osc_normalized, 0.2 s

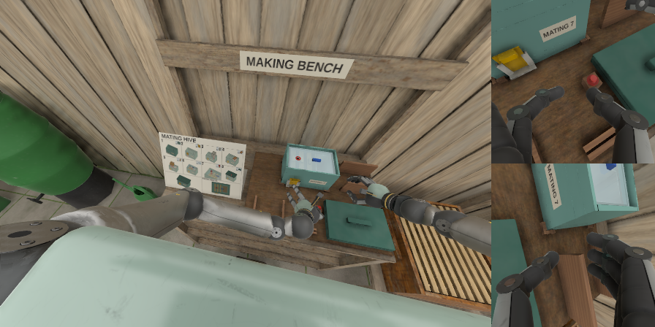R 555 -387 147, 64 38 -67, 75 -12 65, 36, tips 0 -27 145, 23 26 147, 0 26 147, -23 26 147. L 447 -212 118, 64 -36 -67, -53 -84 -6, 28, tips 0 26 145, 23 -102 130, 0 -19 146, -23 -101 130. Base. Head 12 54. Camera 125 11 804, 57 12 -81, 20 -98 0

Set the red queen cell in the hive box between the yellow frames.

[-0.002, 0.001, -0.002, 0.000, 0.000, 0.000, 0.43, 0.000, 0.000, 0.000, 0.000, 0.000, 0.000, 0.000, 0.000, 0.000, 0.000, 0.000, 0.000, -0.019, -0.154, -0.095, -0.059, 0.030, 0.054, 0.57, 0.000, -0.028, 0.001, 0.000, 0.000, 0.000, 0.000, -0.016, 0.005, 0.000, -0.008, -0.008, 0.000, 0.000, 0.000, 0.000, 0.000]
